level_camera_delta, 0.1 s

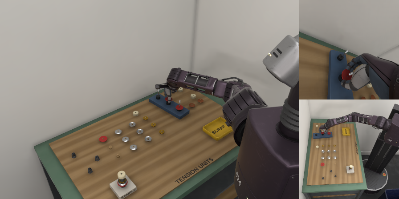R 74 774 1088, 0 100 0, -11 0 99, 27, tips 12 19 104, 20 58 105, 5 60 105, -9 35 47, -18 35 43. Base. Camera 837, -1 58 81, 100 2 0

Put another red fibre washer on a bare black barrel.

R500513500500500500485t501511498i500496499m500494498r500501500l500500500 B500500500
